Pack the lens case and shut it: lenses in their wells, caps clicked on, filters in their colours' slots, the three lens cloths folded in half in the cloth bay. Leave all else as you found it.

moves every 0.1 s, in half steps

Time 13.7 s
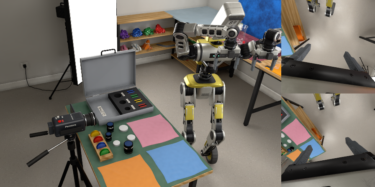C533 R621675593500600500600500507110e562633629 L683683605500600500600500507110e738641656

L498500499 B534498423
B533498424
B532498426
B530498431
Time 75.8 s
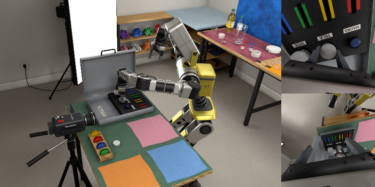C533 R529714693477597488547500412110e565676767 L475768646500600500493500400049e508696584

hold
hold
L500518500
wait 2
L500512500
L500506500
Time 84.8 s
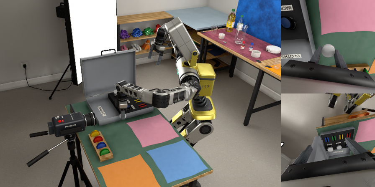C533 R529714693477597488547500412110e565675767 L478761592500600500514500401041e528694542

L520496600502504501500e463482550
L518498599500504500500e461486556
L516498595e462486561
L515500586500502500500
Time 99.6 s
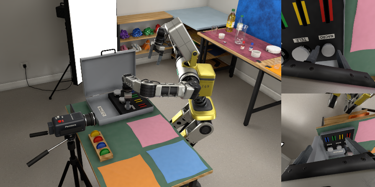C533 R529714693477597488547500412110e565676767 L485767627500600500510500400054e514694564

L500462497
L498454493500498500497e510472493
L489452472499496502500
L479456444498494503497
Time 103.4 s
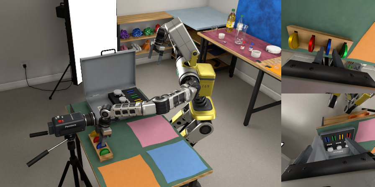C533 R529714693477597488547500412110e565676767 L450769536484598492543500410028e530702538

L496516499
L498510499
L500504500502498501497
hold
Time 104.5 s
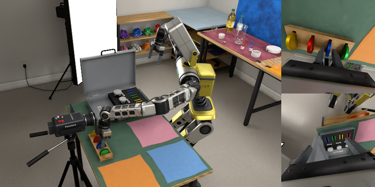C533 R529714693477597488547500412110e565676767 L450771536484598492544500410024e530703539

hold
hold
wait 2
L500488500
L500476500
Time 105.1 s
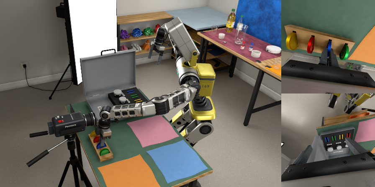C533 R529714693477597488547500412110e565676767 L450770536484598492544500410007e530703538

L500468500
L500464500
L500450500
L504438505
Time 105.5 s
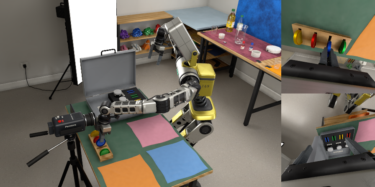C533 R529714693477597488547500412110e565676767 L450762536484598493544500410007e531700538

L508434529
L515442554
L520464577
L524486591e503480502
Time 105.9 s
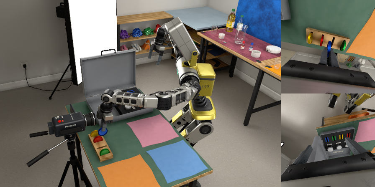C533 R529714693477597488547500412110e565676767 L453750547484598492544500410007e533695538

L525498596e500480507
L527500598
L525500596
L525500596
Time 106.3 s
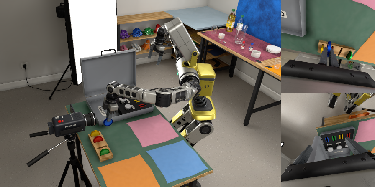C533 R529714693477597488547500412110e565676767 L459750568484598492544500410007e532691540

L527500598
L527500598
L525500596e474484535
L525500596e472482541
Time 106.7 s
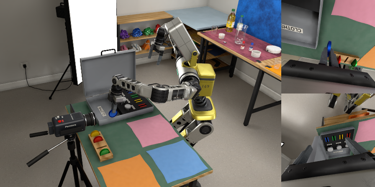C533 R529714693477597488547500412110e565676767 L464750589484598492544500410007e527688546

L525498596e472482544
L525498596e471486548
L525500596e471486556
L525502596e472488557
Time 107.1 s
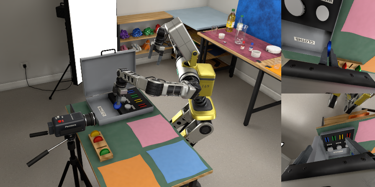C533 R529714693477597488547500412110e565676767 L470749610484598492544500410007e520685557

L525498596e473488562
L528500596e474490568
L527500598e477492570
L525500596e479494574
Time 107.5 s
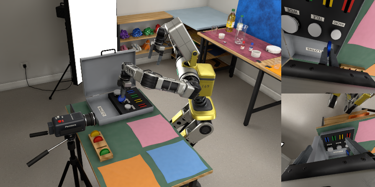C533 R529714693477597488547500412110e565676767 L476749632484598492544500410007e515682572

L525498596500502500500e484494578
L525500596
L525500596
L525500596
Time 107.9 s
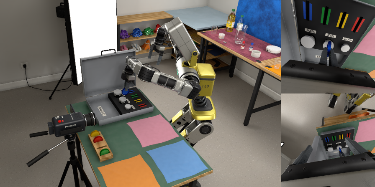C533 R529714693477597488547500412110e565676767 L481749653484598492543500410007e512682590

L525498596
L526500595
L524508588
L521518576
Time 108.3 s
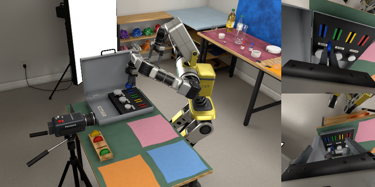C533 R529714693477597488547500412110e565676767 L487750673484598492543500410007e513684608

L514526551
L507530528
L503530512
L502528507
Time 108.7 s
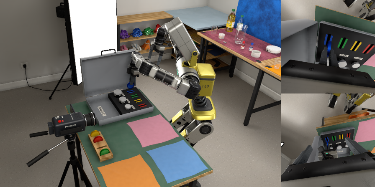C533 R529714693477597488547500412110e565676767 L489756681484598492543500410007e513689616

L502524504
L500520503
L499512502
hold
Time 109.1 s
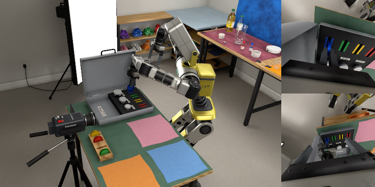C533 R529714693477597488547500412110e565676767 L489760682484598492543500410007e513691617

hold
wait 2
L502506501
L503514500501500498500
L503518500
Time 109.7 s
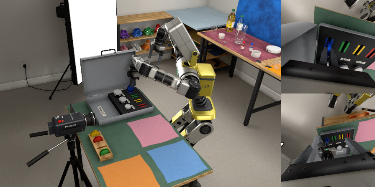C533 R529714693477597488547500412110e565676767 L489762682484599493543500410007e513692617

L500518500
L500518500
L500518500e501502506
L500518500
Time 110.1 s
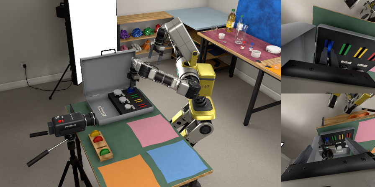C533 R529714693477597488547500412110e565676767 L489766682485599493543500410007e513693617

L500518500
L500518500
L500514500
L500508500
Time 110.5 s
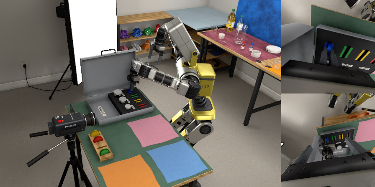C533 R529714693477597488547500412110e565676767 L489769682485599493543500410007e512695618

hold
hold
hold
hold
L500502500500500500517
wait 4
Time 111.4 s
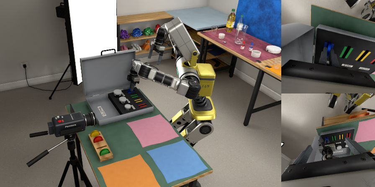C533 R529714693477597488547500412110e565676767 L489770682485599493543500410023e512695618

hold
hold
hold
L500496500
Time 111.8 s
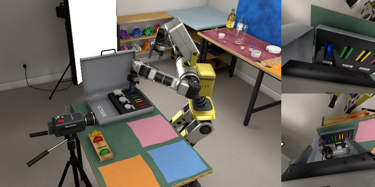C533 R529714693477597488547500412110e565676767 L489770682485599493543500410024e512695618

L500486500
L500472500
L500458500
L498448496
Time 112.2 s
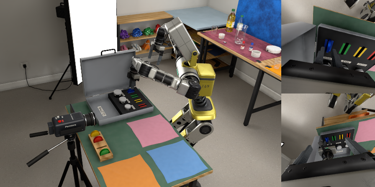C533 R529714693477597488547500412110e565676767 L489763682485599493543500410024e513692617

L494442475
L489444452
L485464426
L481488408
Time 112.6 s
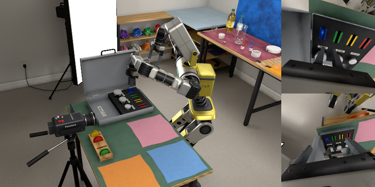C533 R529714693477597487547500412110e565676767 L487753669485599493543500410024e512685607

L479500399
L479500399
L480500400e506490412
L480502400e511490418
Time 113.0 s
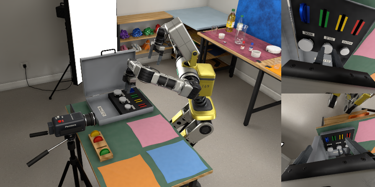C533 R529714693477597487547499412110e565676767 L482753647485599493543501410024e512683586

L480502400
L479500399
L477500400
L479502402
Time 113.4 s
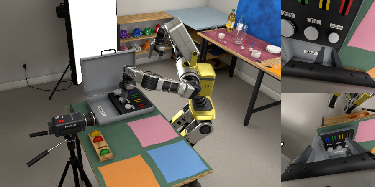C533 R529714693477597487547499412110e565676767 L478753628485599493543501410024e516683568

L480502400
L480500400499500502503
L480500400e537506438
L480502400
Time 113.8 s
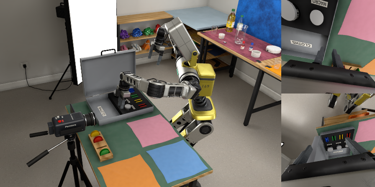C533 R529714693477597487547499412110e565676767 L473754603484598493543501410027e523686552

L479500402
L477500400498498499500
L479502399
L480502400
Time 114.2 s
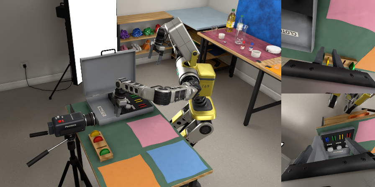C533 R529714693477597487547500412110e565676767 L469754581485599493544500410027e531690541

L480502400e532512467
L479500402e528510473
L479500402e525512476
L479500399e519514482
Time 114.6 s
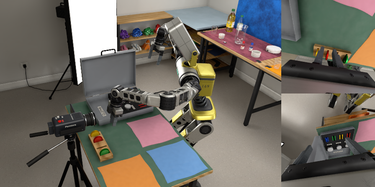C533 R529714693477597487547500412110e565676767 L464754560485599493544500410027e537693534

L479502399e515512486
L479500402
L479500402
L479504402
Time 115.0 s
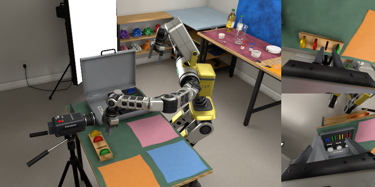C533 R529714693477597488547500412110e565676767 L460754538485599493544500410027e539695532

L480518410
L482532421
L489544452
L493550482
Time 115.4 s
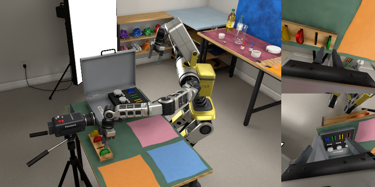C533 R529714693477597488547500412110e565676767 L457762524485599493544500410027e537700533

L495546496
L498536499
L500528500
L500524500
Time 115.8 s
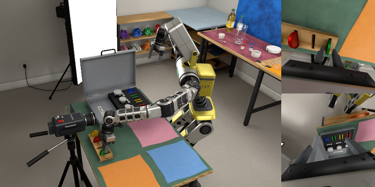C533 R529714693477597488547500412110e565676767 L456769523485598492544500410027e536703534

L499516502
hold
L500500500
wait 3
L500500500500500500473
